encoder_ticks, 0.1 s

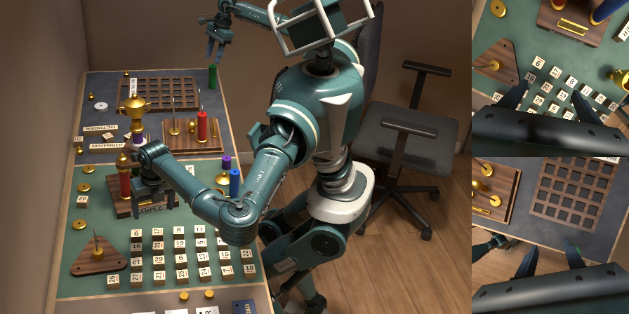R joints 75 58 -61 70 -90 92 -51, 547 -403 170, 14 26 -96, 88 -48 -1, 48. L joints 119 98 -118 123 -91 85 -15, 333 407 135, 11 -9 -99, -65 -76 0, 86. Torso joints 333. Base. Camera -309 1398 1202, 30 -74 -60, -91 -41 4
2896,2708,1360,2847,1029,3094,1471,48,3406,3165,703,3446,1016,3015,1878,86,333,0,0,2048

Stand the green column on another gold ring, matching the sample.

2911,2664,1345,2707,995,3092,1367,48,3406,3165,703,3445,1016,3015,1878,86,333,0,0,2048
